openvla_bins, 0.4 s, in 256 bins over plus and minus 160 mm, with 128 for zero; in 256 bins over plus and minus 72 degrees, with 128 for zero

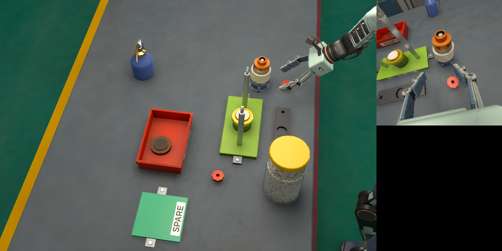R 351 -173 1756, -67 35 66, 16 -79 59, 83. Camera 1416, -4 -59 -80

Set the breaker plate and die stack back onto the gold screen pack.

122 132 173 128 128 128 154
